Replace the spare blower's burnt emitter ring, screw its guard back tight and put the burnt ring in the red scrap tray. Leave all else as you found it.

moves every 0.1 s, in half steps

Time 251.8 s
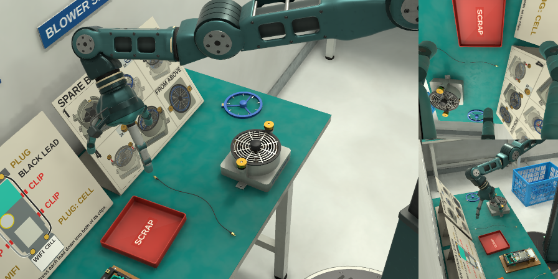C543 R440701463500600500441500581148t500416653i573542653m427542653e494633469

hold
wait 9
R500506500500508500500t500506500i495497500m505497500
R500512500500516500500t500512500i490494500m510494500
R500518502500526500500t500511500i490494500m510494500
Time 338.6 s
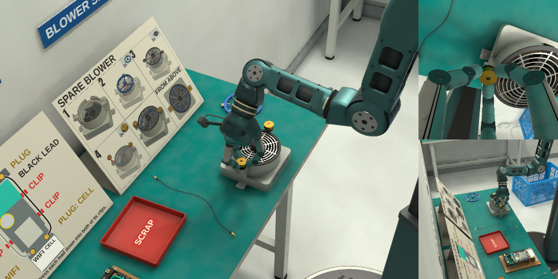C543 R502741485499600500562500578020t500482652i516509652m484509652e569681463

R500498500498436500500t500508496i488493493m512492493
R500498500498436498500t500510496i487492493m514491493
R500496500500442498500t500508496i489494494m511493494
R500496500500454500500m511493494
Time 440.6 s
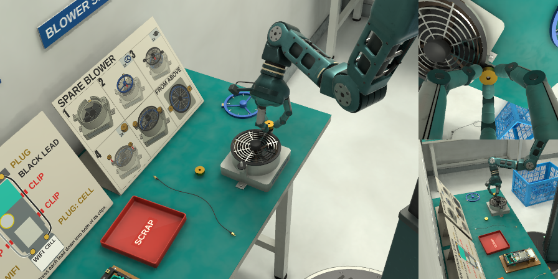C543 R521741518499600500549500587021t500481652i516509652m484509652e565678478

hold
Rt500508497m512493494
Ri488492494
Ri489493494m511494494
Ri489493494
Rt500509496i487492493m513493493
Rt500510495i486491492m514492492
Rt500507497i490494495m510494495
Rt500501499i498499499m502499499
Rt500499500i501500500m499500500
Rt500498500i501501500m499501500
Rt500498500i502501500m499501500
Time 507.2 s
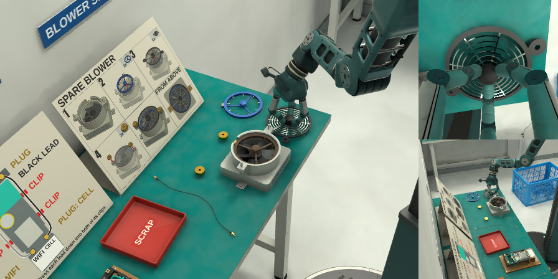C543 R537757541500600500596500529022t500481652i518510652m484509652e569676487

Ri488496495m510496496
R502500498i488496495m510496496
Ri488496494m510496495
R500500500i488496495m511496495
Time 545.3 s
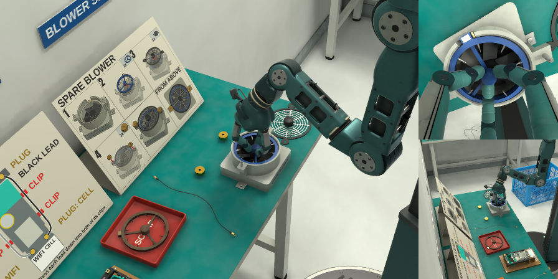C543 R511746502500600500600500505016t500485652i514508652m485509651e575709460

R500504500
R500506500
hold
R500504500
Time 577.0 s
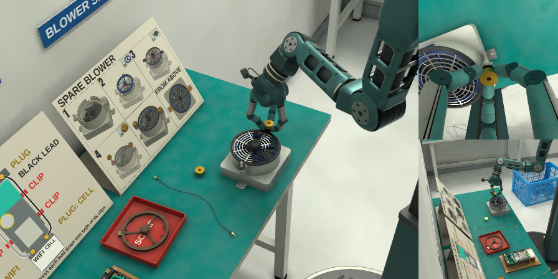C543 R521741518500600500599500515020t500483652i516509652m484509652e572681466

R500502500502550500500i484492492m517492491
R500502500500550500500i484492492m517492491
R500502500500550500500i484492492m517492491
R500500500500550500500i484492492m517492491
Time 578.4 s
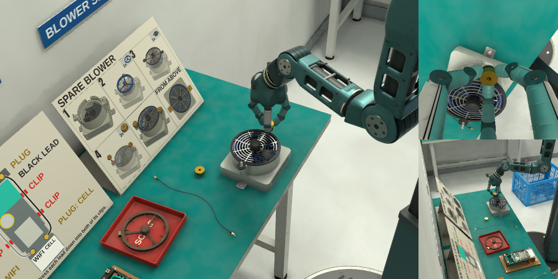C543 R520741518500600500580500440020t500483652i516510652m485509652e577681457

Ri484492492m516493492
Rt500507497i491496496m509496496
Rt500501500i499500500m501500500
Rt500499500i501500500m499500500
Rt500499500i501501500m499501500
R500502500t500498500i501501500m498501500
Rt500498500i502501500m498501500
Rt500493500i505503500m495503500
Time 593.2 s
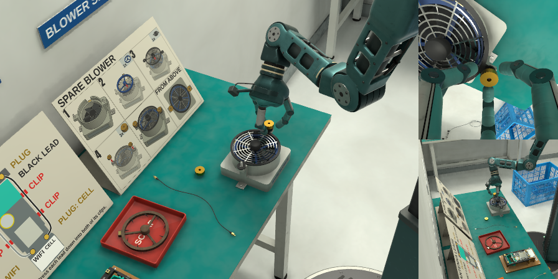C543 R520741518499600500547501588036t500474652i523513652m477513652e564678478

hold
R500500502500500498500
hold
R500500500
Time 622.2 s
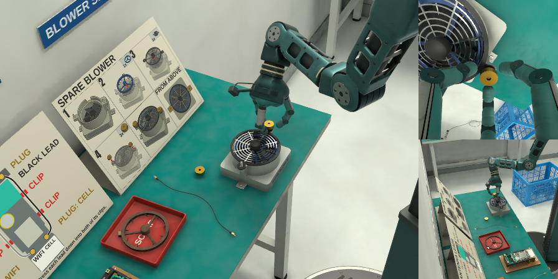C543 R521741518499600500547500588037t500473652i523513653m477513652e564678478

hold
Rt500505500i495497500m504498500
Rt500505500i496498500m504498500
Rt500505500i496498500m504498500
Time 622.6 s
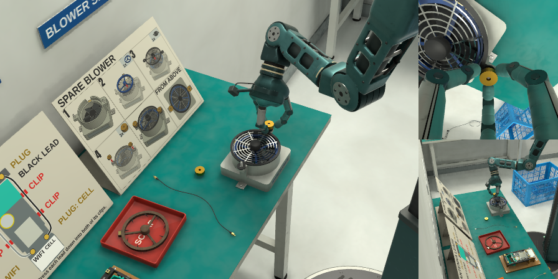C543 R521741518500600500547500588025t500479652i518510653m481511652e564678478

Rt500505500i499500500m504498500
Rt500502499i496498498m503498499
Rt500507496i490494495m509495495
R500500500t500509495i487492493m512493493
Rm511494494
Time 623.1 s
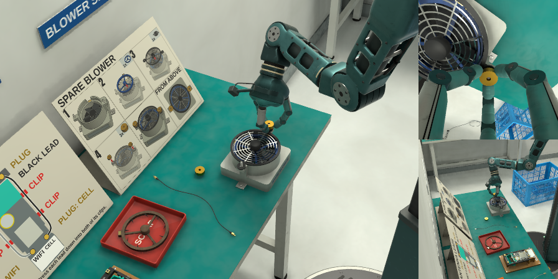C543 R521741518500600500547500588021t500482652i516509652m483510652e564678478

R500498500500508500500i488493494
R500500500500520500500
R500500500500538500500
R500498500500554500500
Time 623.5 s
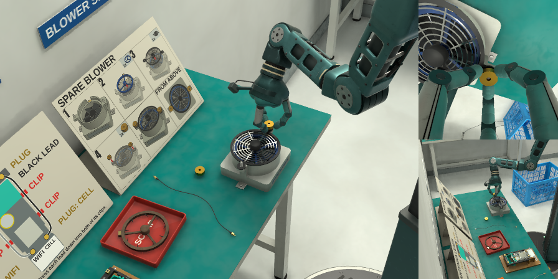C543 R520741518500600500564500577021t500482652i516509652m483510652e566679476

R500500500500564500500
R500500500500566500500m512494494
R500500498500566500500m511494495
R500500498502566500500
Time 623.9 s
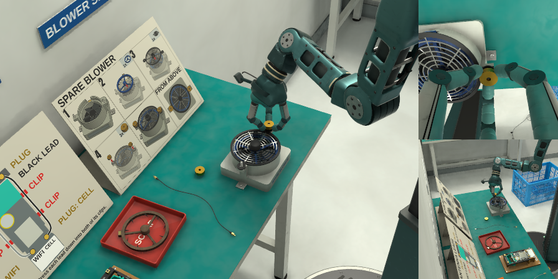C543 R520741518500600500593500538021t500482652i516509652m483510652e570680470

R500500498502566500500
R502500498500566500500t500509496i487493493m513493493
R502500498500564500500t500510495i485492492m514492492
R500500498502564500500t500512494i484491491m515492491
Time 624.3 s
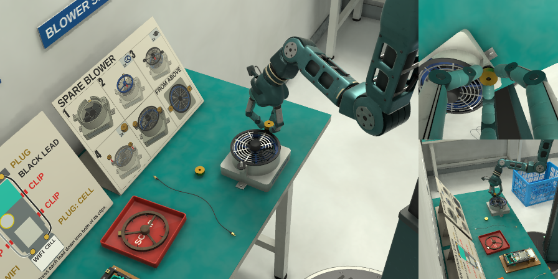C543 R520741518500600500600500490020t500482652i516509652m484509652e574681463

R500498498502566500500m515492492
R500498498500566500500
R500498498500560500500
R500498498502546500500
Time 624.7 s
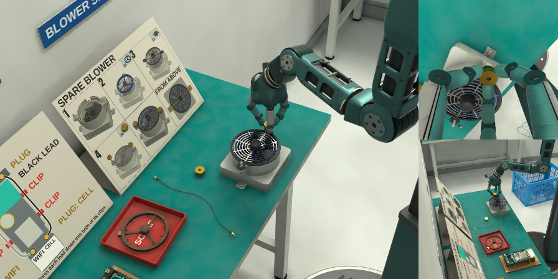C543 R520741518500600500585500447020t500482652i516509652m484509651e577682458

R500498498502528500500
R500498498500512500500
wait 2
Rt500509497i488493494m511494495
Rt500503499i496497498m504498498
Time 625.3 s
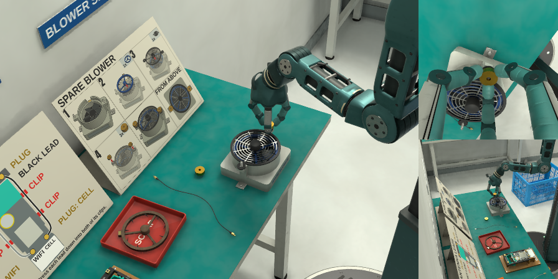C543 R520741518500600500580500440021t500482652i516510652m483510652e577681457

Rt500499500i501500500m499500500
hold
R500498500t500499500i501501500m499501500
Rt500498500i501501500m498501500
R500500500t500495500i504503500m496503500
Rt500495500
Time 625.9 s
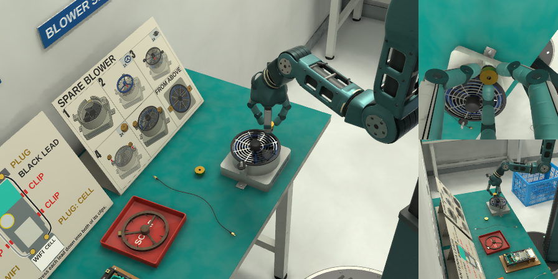C543 R520741518500600500580500440030t500477652i520512653m480512652e577681457

Rt500496500m497502500
hold
R500500500500498500500t500499500
R500500500500482500500t500499500
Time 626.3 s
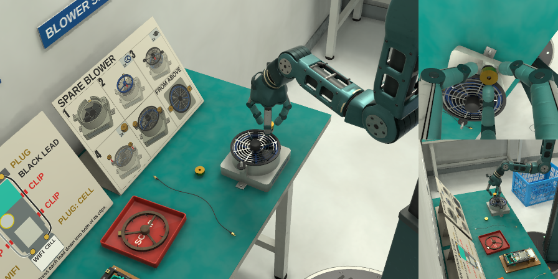C543 R520741518500600500581500442035t500474652i523513653m478513652e577681457

R500500500500460500500
R500500500500436500500
R500500500500418500500
R500500500500408500500
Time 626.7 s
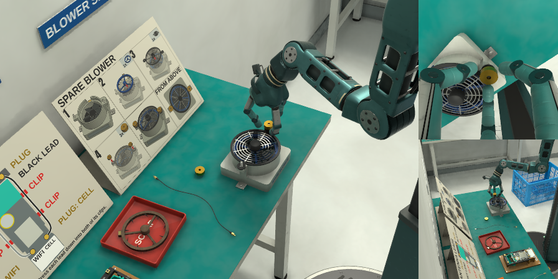C543 R520741518500600500599500488036t500473652i523513653m478513652e575681460

R500500502500406500500
R500500502500406500500
R500500502498406500500
R500500502498408500500
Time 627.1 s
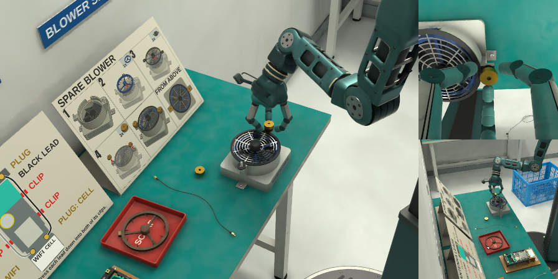C543 R521741518500600500584500555036t500473652i523513653m478513652e570680470

R500500502500410500500
R500500500500426500500
R500500500498446498500
R500500500500472498500
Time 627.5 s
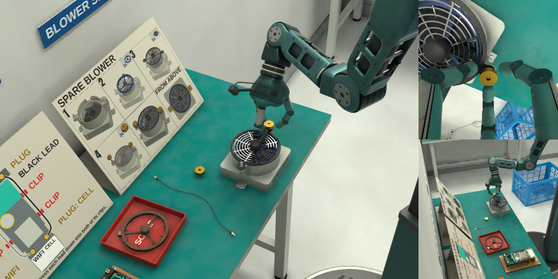C543 R521741518500600500548500587036t500473652i523513653m478513652e565678478

hold
hold
hold
Rt500505500i495497500m503498501
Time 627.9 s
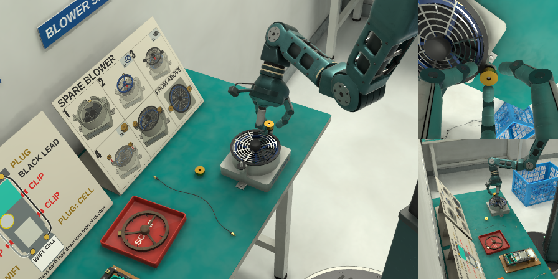C543 R521741518500600500548500588036t500474652i522513653m478513652e564678478

hold
Rt500505500i495497500m504498500
Rt500505500i495497500m505497500
Rt500505500i495497500m505497500
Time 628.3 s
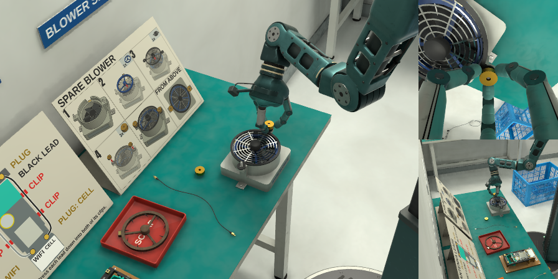C543 R520741518500600500548500588023t500481652i517510653m482510653e564678478

Rt500505500i499499499m505497500
Rt500502499i495497498m504498498
Rt500507496i488493494m510494494
Rt500509495i486492492m513493492
Ri487492493m512493494
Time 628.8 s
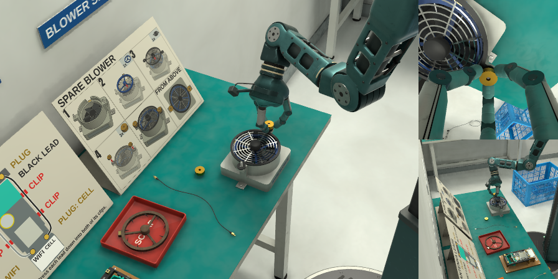C543 R521741518500600500548500588020t500482652i516509653m484509652e564678478

R500500500500506500500
R500498500500520500500
R500498500500538500500
R500498500500554500500
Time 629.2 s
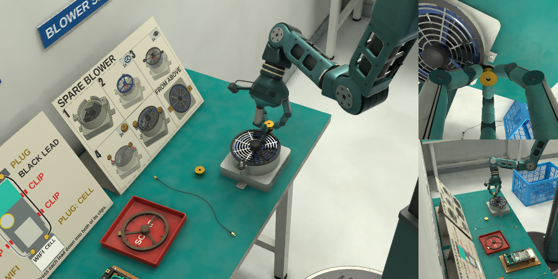C543 R520741518500600500564500577020t500482652i516509653m483510653e566679476

R500498498500562500500
R500498498500566502500
R500500498500566502500t500509496i487492493m513493493
R500500498500566500500t500510495i485491492m515492492
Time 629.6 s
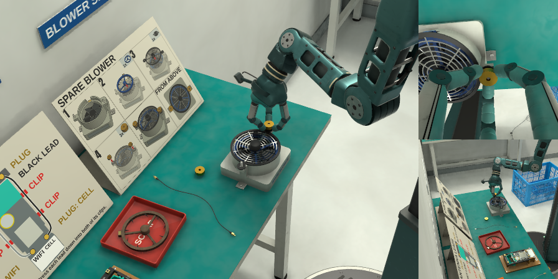C543 R521741518500600500592500538020t500482652i516509653m484509652e570681469

R500498498500566500500t500512495i483490491m516491491
R500498498502566500500m516491491
R500498498502566500500i483490490m516491491
R500498498500566500500t500512494
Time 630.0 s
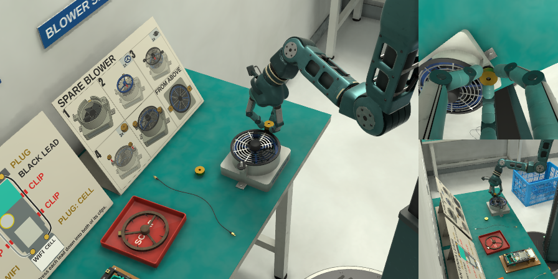C543 R521741518500600500600500490020t500482652i516509653m484509652e574681462

R500498498500566500500
R500498498502566500500
R500498498502560500500
R500498498502546500500
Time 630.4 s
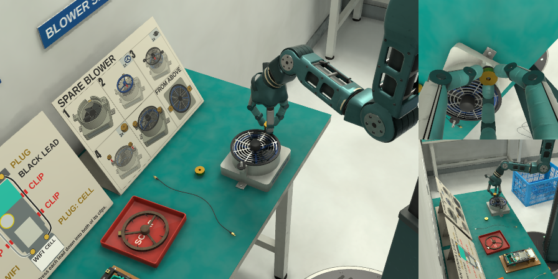C543 R521741519500600500585500447020t500482652i516509653m484509652e577681458

R500498498500528500500
R498498498500512500500
hold
hold
Rt500509496i487492493m512493494
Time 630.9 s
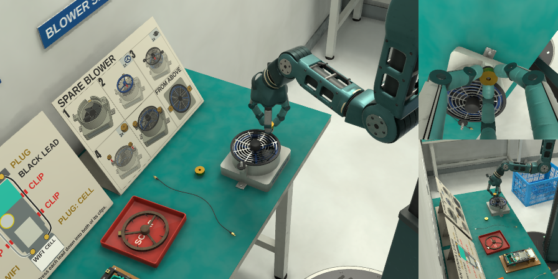C543 R520741519500600500580500440020t500482652i516509653m484509652e577681457

Rt500503499i495497498m504498498
Rt500499500i501500500m499500500
R500498498500500500500t500499500m499501500
Rt500498500i501501500m499501500
R500500500t500498500m498501500
Rt500495500i505503499m495503500
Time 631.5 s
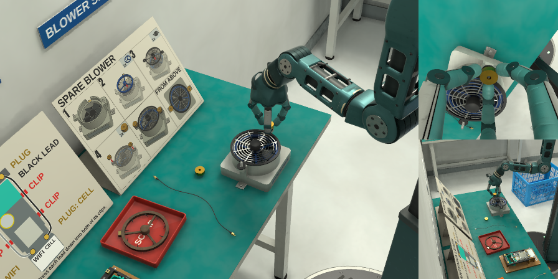C543 R520741518500600500580500440025t500480652i519511653m482510652e577681457

Rt500494500i506503499
hold
Ri502501500
R500500500500496500500
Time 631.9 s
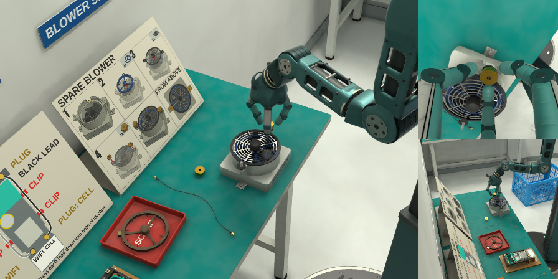C543 R520741518500600500580500440037t500474652i524514652m478513652e577681457

R500500500500480500500
R502500500500462500500
R502500500500438500500
R500500500500418498500i499500500
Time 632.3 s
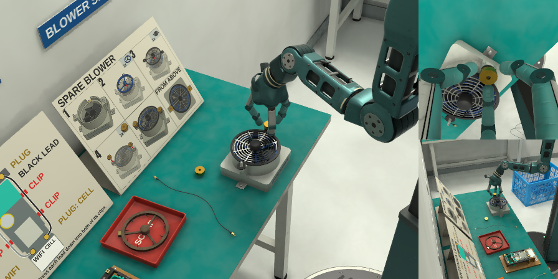C543 R521741518500600500593500464037t500474652i524514653m477513653e576681459

R500500500500408500500
R500500502500406500500
R500500502500406500500
R498500500498406500500
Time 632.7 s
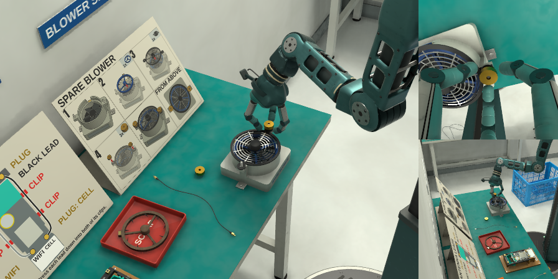C543 R521741518500600501595500531036t500474652i523513652m477513653e572681467

R500500500498406500500
R500500502500410500500
R500500502500428500500
R500500500498448500500
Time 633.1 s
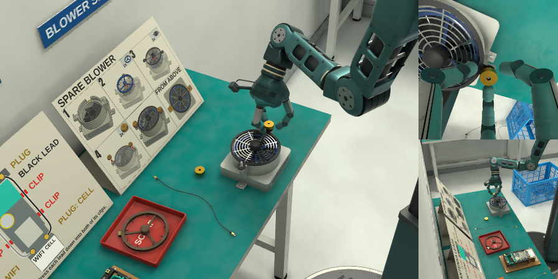C543 R521741518499600501558500581036t500474652i523513652m477513653e566679476

R500500500498472498500
R500500500500490498500
hold
hold
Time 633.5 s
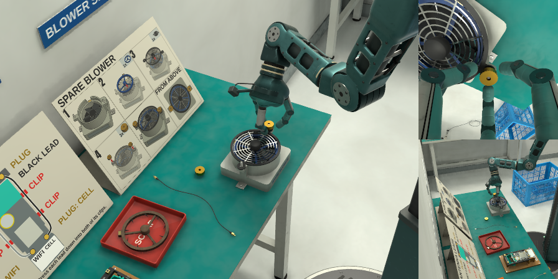C543 R521741518500600500547500588036t500474652i523513652m477513653e564678478

Rt500503500i498499500m503499500
Rt500505500i496497500m504497500
Rt500505500
Rt500505500i496497500m505497500
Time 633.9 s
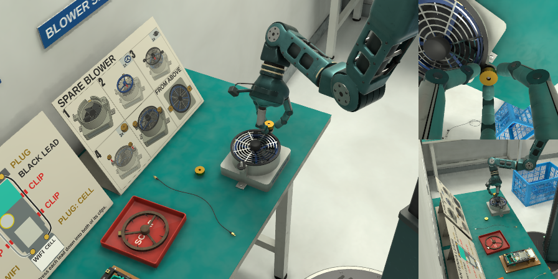C543 R521741518500600500548500588027t500479652i519511653m481511653e564678478

Rt500505500i496497500m505497500
Rt500505500i496497500m505497500
Rt500501499i499499499m502499499
Rt500505497i493496496m508496496
R500500500t500510495i487492493m514492492
Rt500513494i483490491m517490490
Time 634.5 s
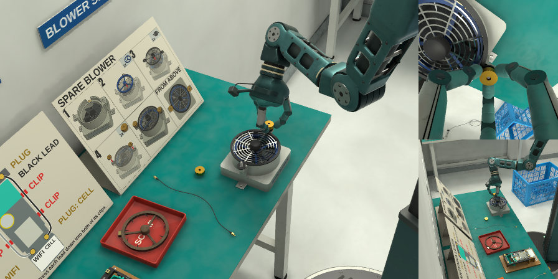C543 R521741518500600500548500588022t500481652i517510652m484509653e564678478

R500498500500502500500i484491491
R500498500500514500500
R500498500500528500500t500510495i487492493m514492492
R500498500500544500500t500508496i490494495m511493494
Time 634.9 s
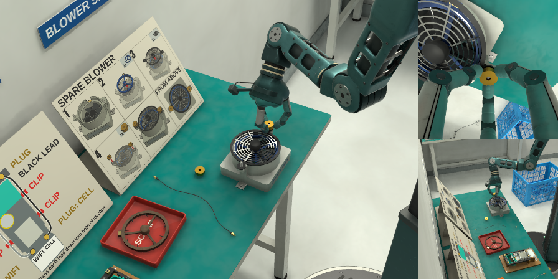C543 R521741518500600500556500583020t500482652i516509652m484509652e565679477

R500498500500558502500
R500498500500566502500
R500498500500568500500
R500498500502566500500
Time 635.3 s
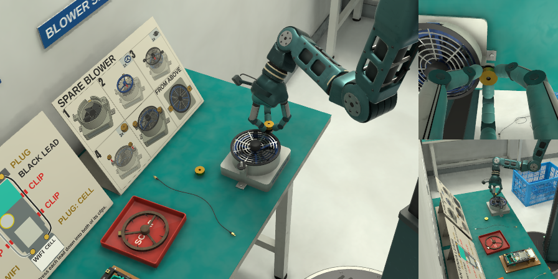C543 R521741518500600500584500554020t500482652i516509652m484509652e569680470

R500498498502566500500
R500498498500566500500
R498498500500566500500
R500498498502566500500t500510496i488493494m513492493
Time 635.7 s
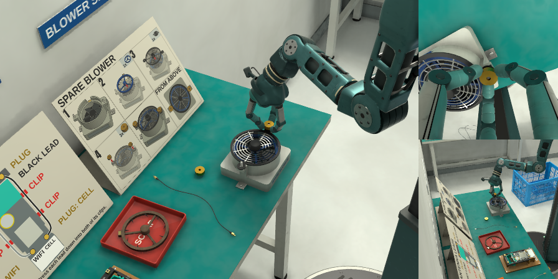C543 R521741518500600500600500502020t500482652i516509652m484509652e573681463

R500498498502566500500t500508497i489494495m511493494
R500498498500566500500t500510496i488493494m513492493
R500498498500564502500t500511495i486492492m514491492
R500498498502552502500t500512494i484491491m516490491
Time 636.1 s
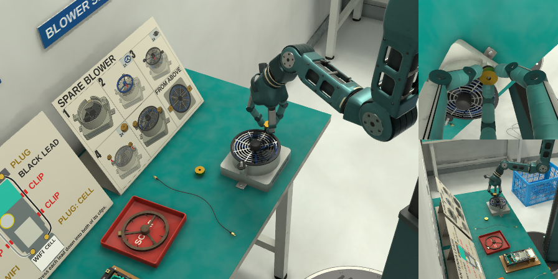C543 R520741518500600500592500460020t500482652i517510652m484509652e577681458

R500498498500538500500
R500498500500520500500
Rt500511495i486492492m514491492
Rt500509496i488492494m512492494
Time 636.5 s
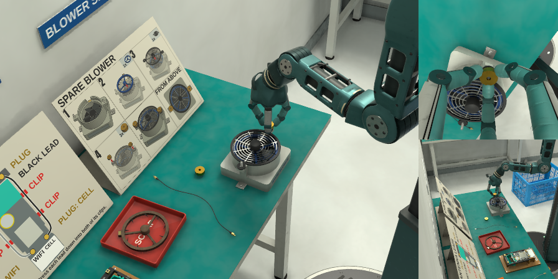C543 R520741518499600500580501440020t500482652i516509652m484509652e578681457

Rt500508497i489493495m511493495
Rm511493494
Ri489493494m511493494
R500498498i489493494m511493494
hold
R502498498
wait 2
Rt500507497i492495496m508495496
Rt500502499i497498499m503498499
Rt500499500i501500500m499500500
Rt500499500i501501500m499501500
R500500498t500498500i502501500m498501500
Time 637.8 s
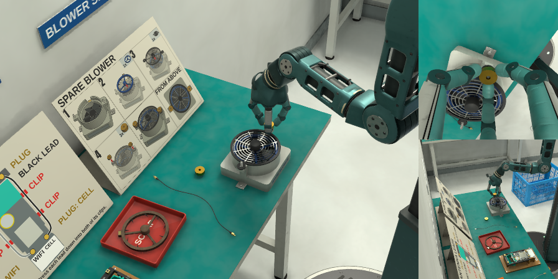C543 R521741518499600500580501440023t500480653i518510653m483510653e578681457

Rt500498500m498501500
Rt500495500i504503500m495503500
Rt500495500m495503500
hold
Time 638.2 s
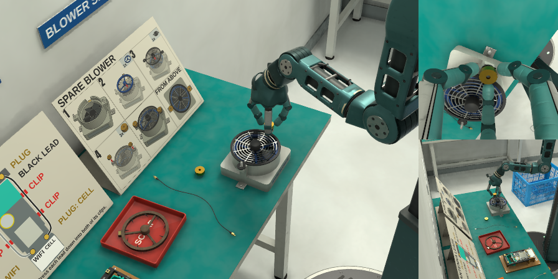C543 R521741518500600500580501440033t500475653i521512653m479512653e578681457

hold
R500500500500498498500
R500500500500482498500
R500500500500460500500
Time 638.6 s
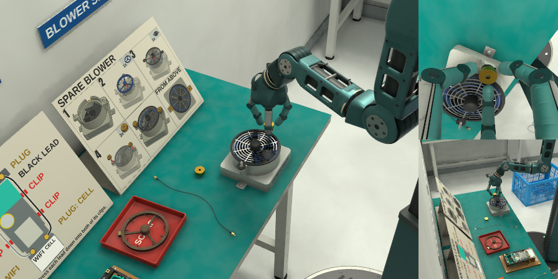C543 R521741518501600500583500445036t500473653i522513653m477513653e577681457

R500500502500436500500
R500500502500418500500
R500500502498408500500
R500498502498406500500
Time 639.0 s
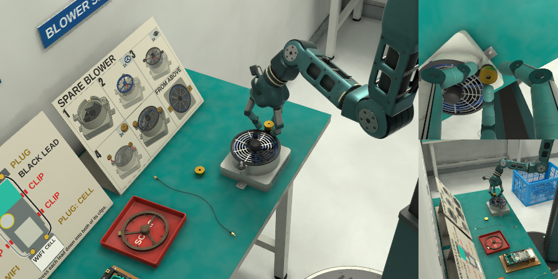C543 R521741518501600500600499497036t500473653i522513653m477513653e574681462

R498498502500406500500
R498500500500408500500
R500500500498408500500
R500500502498410500500
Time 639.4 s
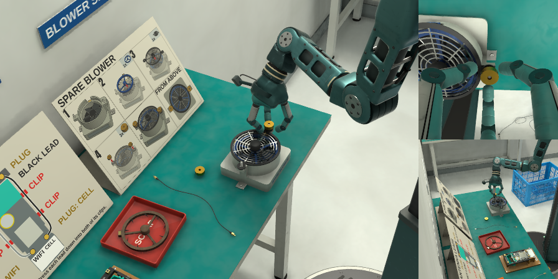C543 R521741518500600501579500561036t500473653i523513653m477513653e569680472

R500500502498426500500
R500500500500446500500
R500498500500472500500
hold
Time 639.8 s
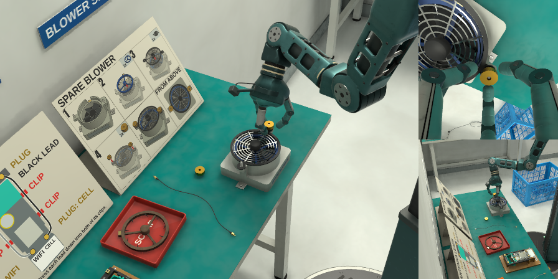C543 R521741518499600500548500588036t500473653i523513653m477513653e565678478

hold
R502500500500500498500
hold
hold
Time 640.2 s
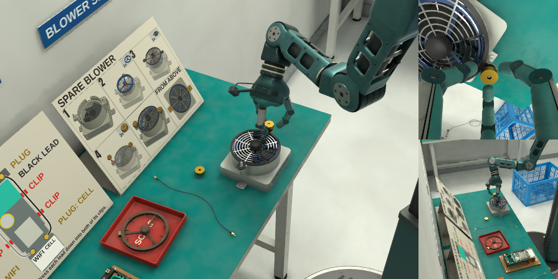C543 R521741518500600500547500588036t500473653i523513653m477513653e564678478

hold
hold
R500500500
R498502500
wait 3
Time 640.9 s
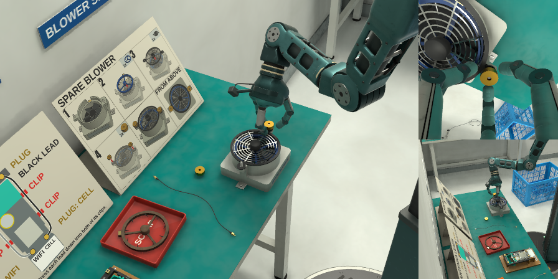C543 R521741518500600500548500588036t500473653i523513653m477513653e564678478

Rt500506500i495497500m505497500
hold
Rt500506500i495497500m505497500
Rt500506500i495497500m505497500
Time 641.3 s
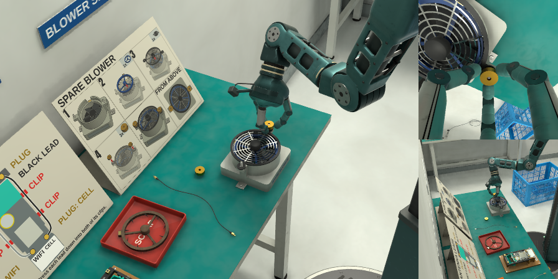C543 R521741518500600500548500588025t500480653i518511653m482510653e564678478

Rt500506500i499499500m505497500
Rt500502499i498499499m502499499
Rt500506497i491495496m508495496
Rt500509495i486492493m513493493
R500500502500506500500t500510495i486492493m513493493
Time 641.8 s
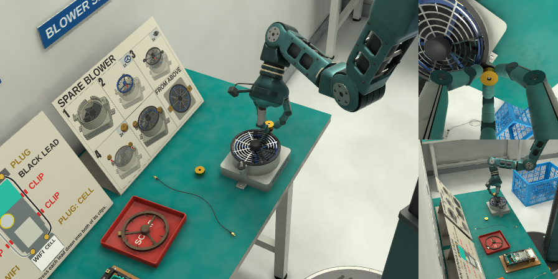C543 R521741518500600500548500588021t500482653i517510653m483510653e564678478

R502500500500520500500m513493493
R502500500500538500500
R500500500500554500500
R500500500500562500500t500510495i486492493m513493493
